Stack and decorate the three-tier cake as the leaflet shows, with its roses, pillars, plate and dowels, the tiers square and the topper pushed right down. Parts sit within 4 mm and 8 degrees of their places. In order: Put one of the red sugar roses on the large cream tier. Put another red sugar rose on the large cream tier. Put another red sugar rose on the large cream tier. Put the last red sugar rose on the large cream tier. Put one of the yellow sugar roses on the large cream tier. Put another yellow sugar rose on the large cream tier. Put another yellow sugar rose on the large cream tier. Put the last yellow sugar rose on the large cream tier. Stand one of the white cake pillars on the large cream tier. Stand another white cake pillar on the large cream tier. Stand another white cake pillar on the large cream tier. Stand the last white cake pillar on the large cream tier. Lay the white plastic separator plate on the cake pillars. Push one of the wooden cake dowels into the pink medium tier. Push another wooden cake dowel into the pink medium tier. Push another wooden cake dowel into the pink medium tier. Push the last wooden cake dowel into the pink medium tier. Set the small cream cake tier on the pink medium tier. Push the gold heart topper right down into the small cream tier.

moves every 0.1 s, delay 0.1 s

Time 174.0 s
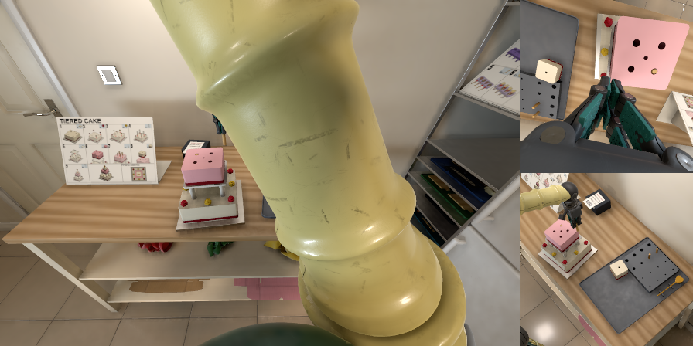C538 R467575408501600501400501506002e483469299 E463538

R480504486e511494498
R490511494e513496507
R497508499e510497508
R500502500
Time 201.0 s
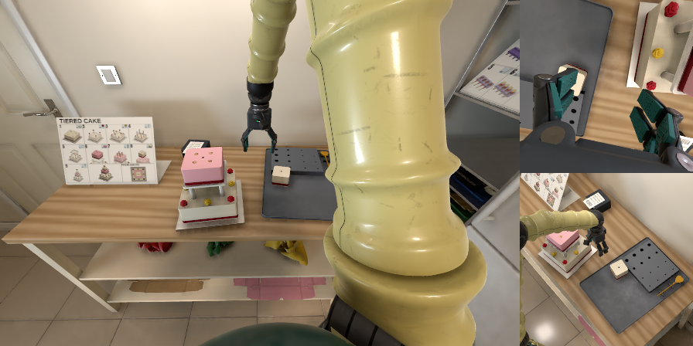C538 R503602419500600499400500509090e517467327 E463538

R536531520
R534535519
R529538516501501500500
R523540513
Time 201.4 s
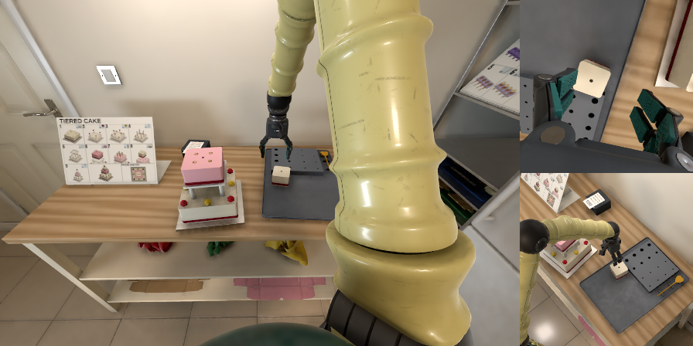C538 R520616428500600499400500510090e525474341 E463538

R514534507
R505526502
R500513500
hold
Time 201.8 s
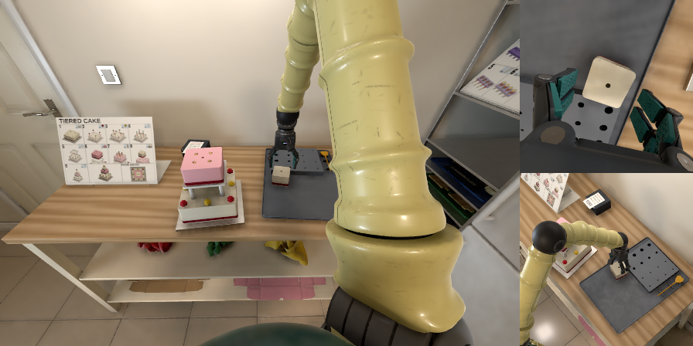C538 R527631431500600500401500511090e529482352 E463538

hold
hold
hold
R499509499500503500500
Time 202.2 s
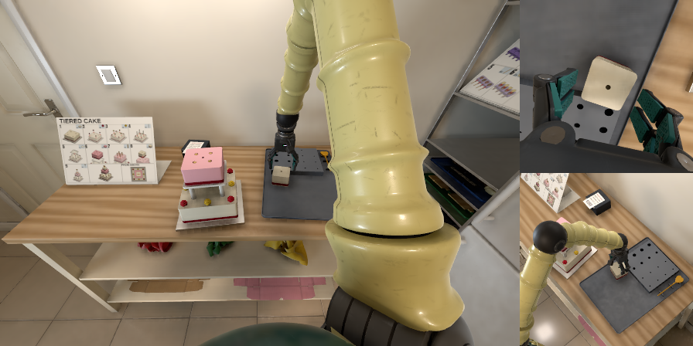C538 R527632432500600500401500511090e529483353 E463538

R498519498500506500500
R498523498500506500500
R499522499500504500500
R500517499
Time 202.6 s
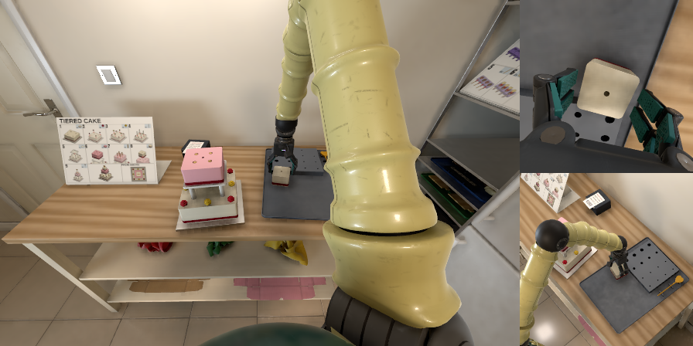C538 R526639431500600500401500517090e527486356 E463538

R500511499
R500505499
hold
hold
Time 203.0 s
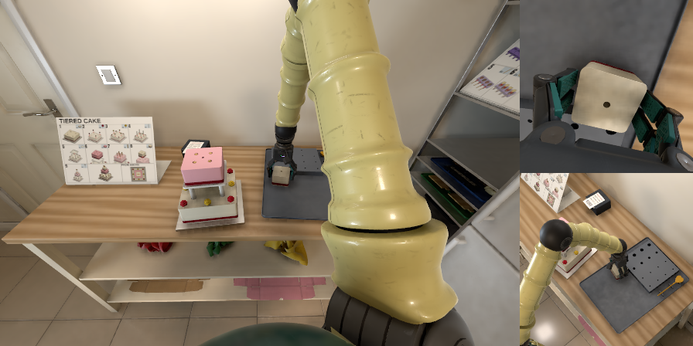C538 R526644431500600500402500518090e527489359 E463538

R500500500500500500475
hold
hold
hold
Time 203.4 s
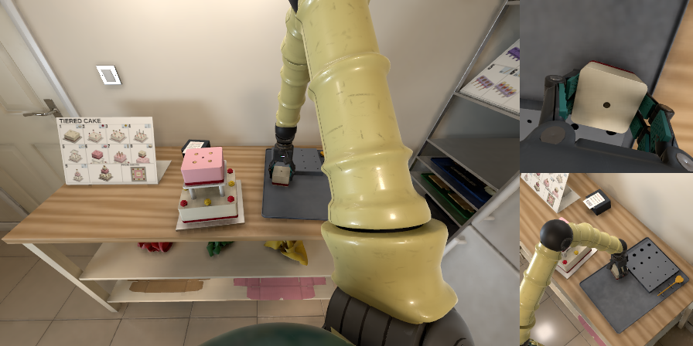C538 R526644431500600500402500519073e527489360 E463538

R499500499
R499495500500500500496
R500487500
R500477499
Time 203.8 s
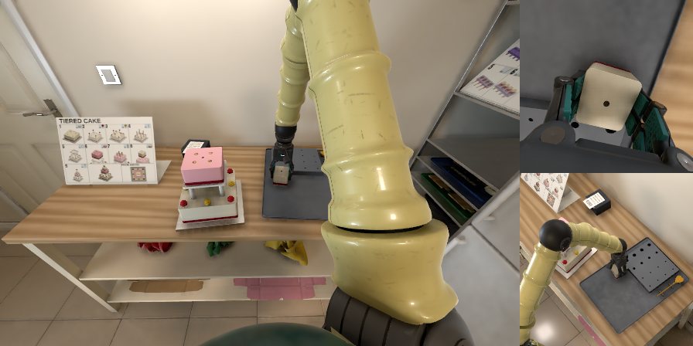C538 R526643431500600500402500518064e526489359 E463538

R499471499
R499471500
R499476500
R500486500
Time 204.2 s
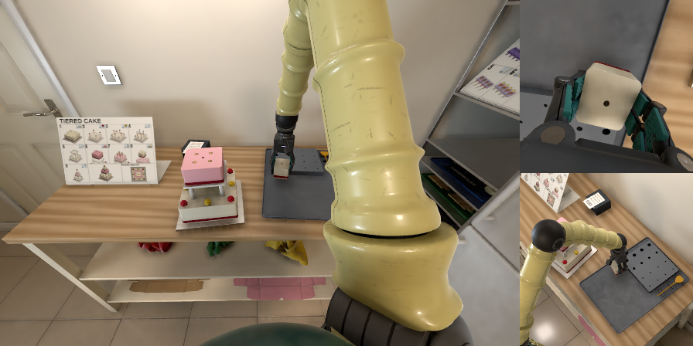C538 R526631431500600500402500519064e527483353 E463538

hold
hold
hold
R495489497
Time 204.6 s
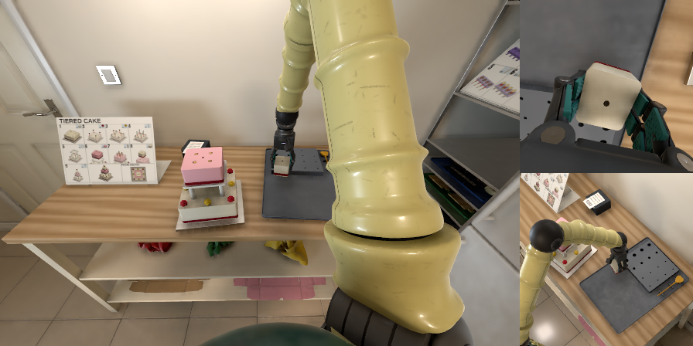C538 R526629431500600500402500519064e527481351 E463538

R490478494500499500500
R484467491500498500500e488484477
R479461489500497500500e486481472
R473458487500497500500e487480468
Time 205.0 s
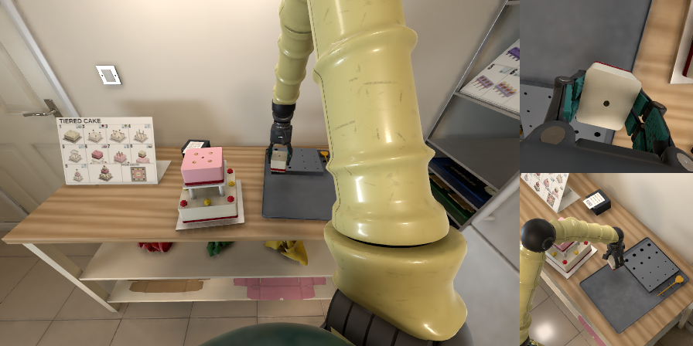C538 R521619428500600500401500517064e524477345 E463538

R471458486500496500500
R468460485500496500500
R465463483499496500500
R463466482499496500500
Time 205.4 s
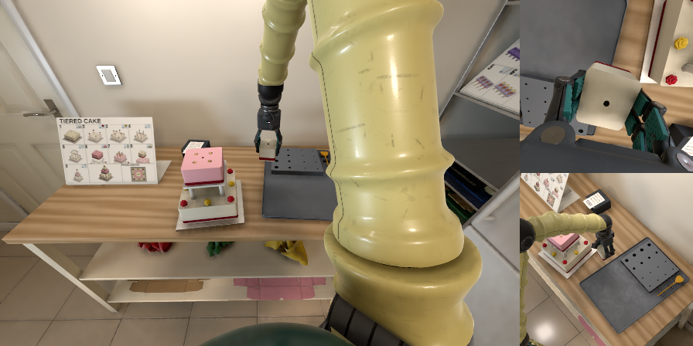C538 R508601422500600501401500511064e518469330 E463538

R461467482499495500500
R461470481499495500500
R459473480500495500500
R457476479500495500500
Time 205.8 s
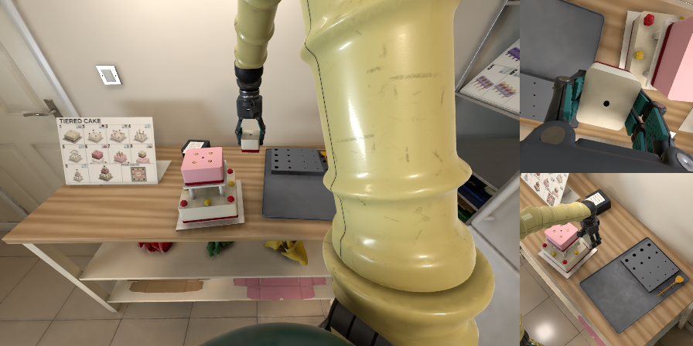C538 R491588414501600500400501504064e512464317 E463538

R456477479500495500500
R455480479499495501500
R454484478499494501500
R454489478499494500500
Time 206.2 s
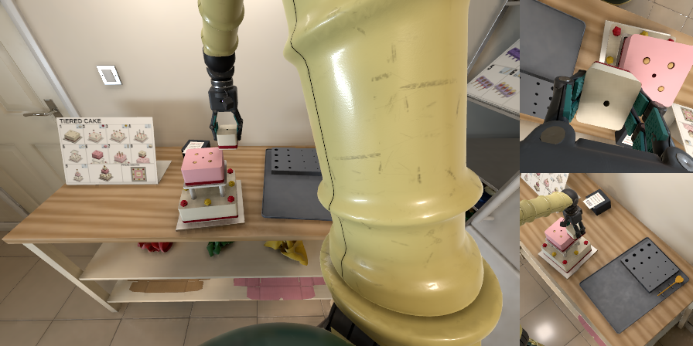C538 R472579404501600500400501496064e505462306 E463538

R456493479500495500500
R465500483500496501500
R475507488500497501500
R487512494
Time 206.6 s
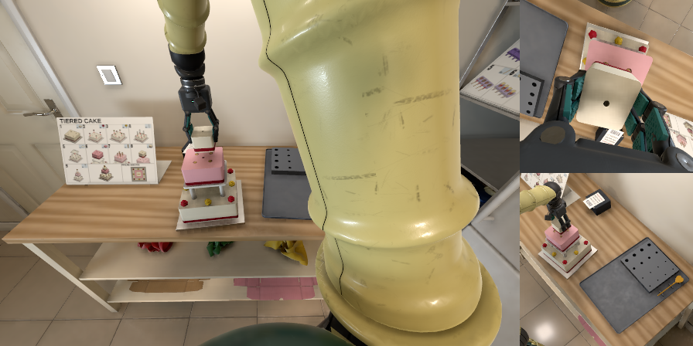C538 R455577396501600500401501489064e498462300 E463538

R495513498499499500500
R499508499
hold
hold
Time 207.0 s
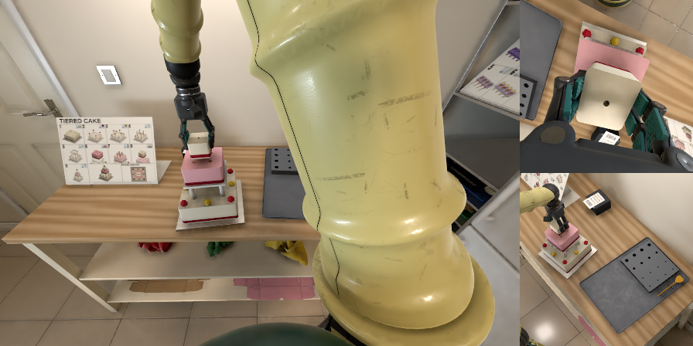C538 R452582395501600499401501487064e496463301 E463538

hold
R500505500501500501500
R500509500501499501500
R500509499
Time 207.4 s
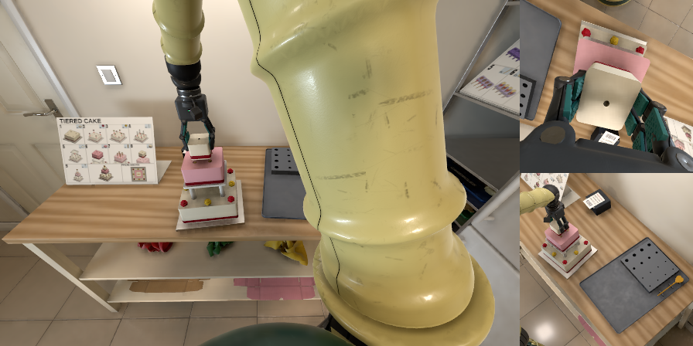C538 R453583395500600500401500487064e496463301 E463538

R500507499
R500504499
R500503500500500500525
hold
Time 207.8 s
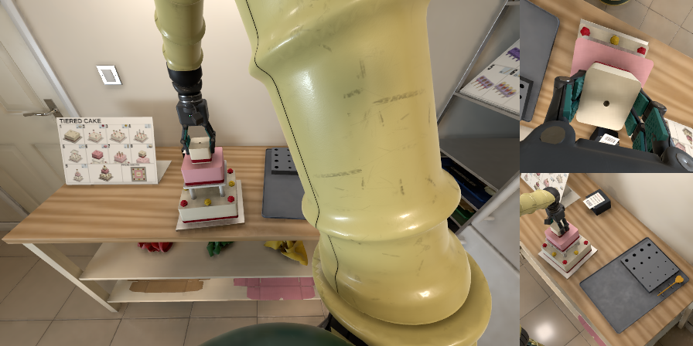C538 R452586395500600500401500486064e495464303 E463538

R500500500
hold
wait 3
R500499499
hold
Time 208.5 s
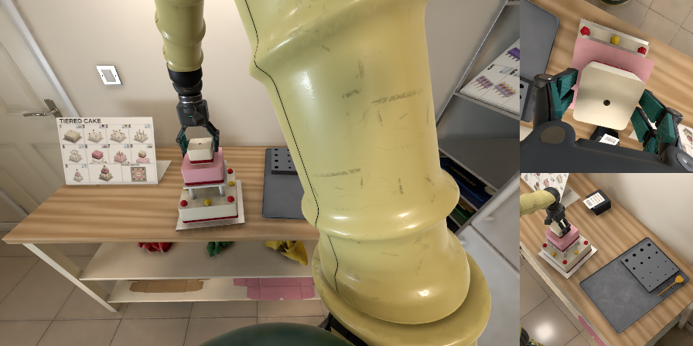C538 R452587395500600500401500486089e495464303 E463538

hold
R500500500
R500498500
R500487500
R501475500
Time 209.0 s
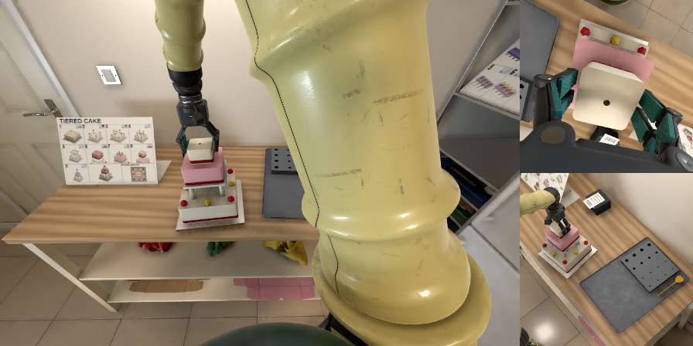C538 R453586395500600500401500486089e495464303 E463538

R504472501500498500500
R508476505500494500500
R516483512500489500500e518495505
R524491515500486500464
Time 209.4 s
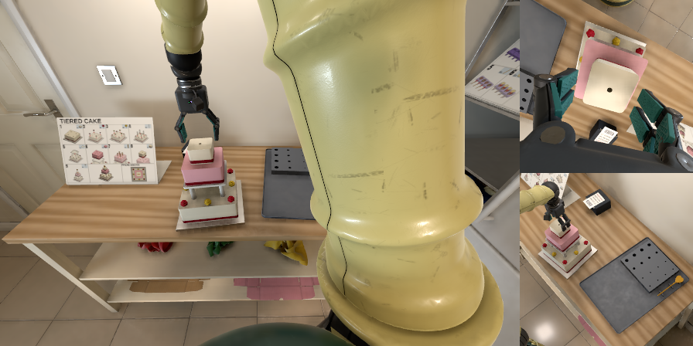C538 R454575396500600501402500482089e500461300 E463538

R528497517500483500500
R530500519500481500500
R530503520500481500500
R530504519500482499500
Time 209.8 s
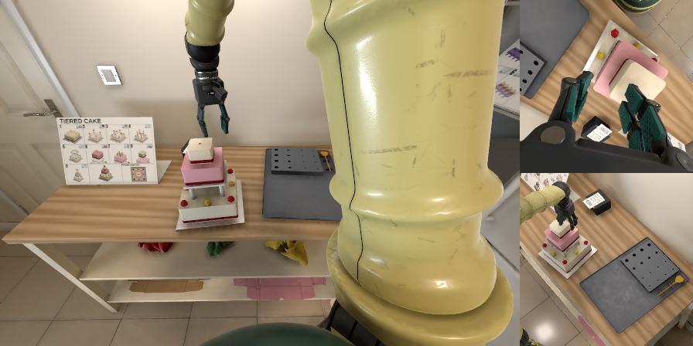C538 R466573404500600500409500458053e513460307 E463538

R530505518500482499500
R530507518500481500500
R530508519501481500500
R530508519501481500500
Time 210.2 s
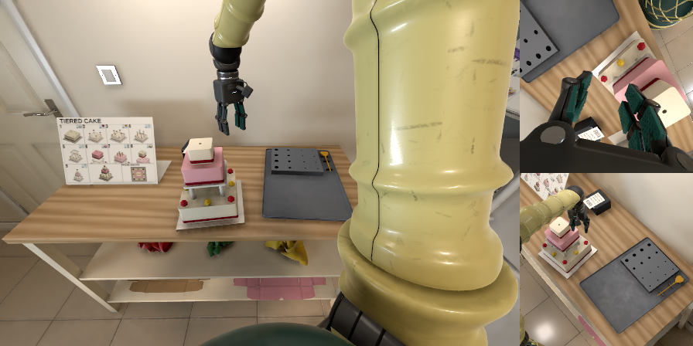C538 R480576412500600500425500434053e527461318 E463538

R530508518500481500500
R530509518500482500500
R530511519501482499500
R530511519501482499500
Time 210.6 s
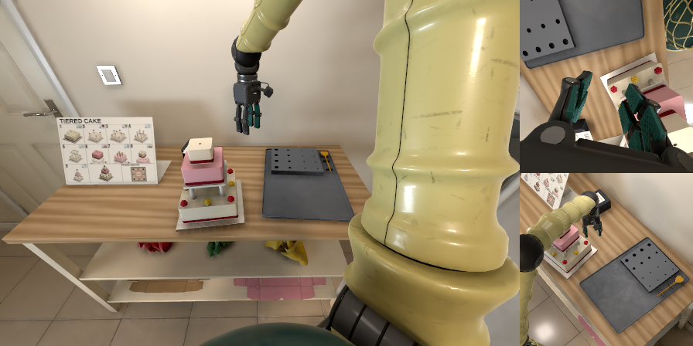C538 R493579421499600500447499415053e542464327 E463538

R529510519500481500500
R529511519500481500500
R530512519500481500500
R530512518501482500500
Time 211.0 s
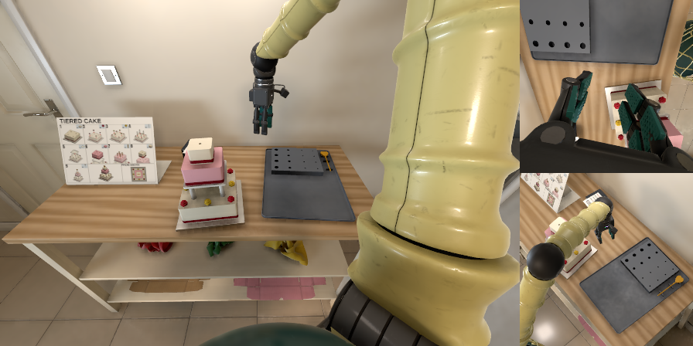C538 R507584430500600500473499404053e556470336 E463538

R530511518501482500500
R530512518501481500500
R529513519501481499500
R529513519500482499500
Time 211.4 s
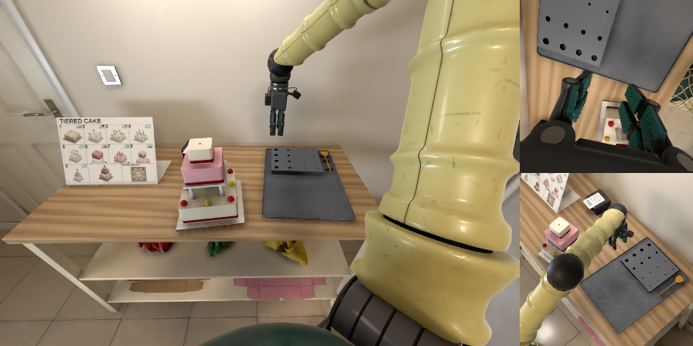C538 R520590438499600500502500400053e570477343 E463538

R529514519500482500500
R530514519501481500500
R531514519501481500500
R530514519500481500500
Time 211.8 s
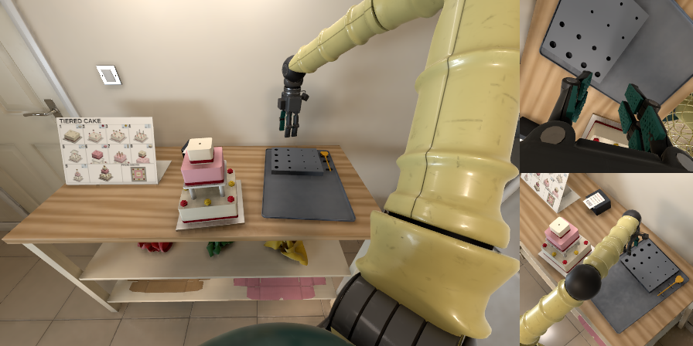C538 R534596447500600500530500405053e582486349 E463538

R529514518500482500500
R529515518501482499500
R529515519501481499500
R529515519501481500500
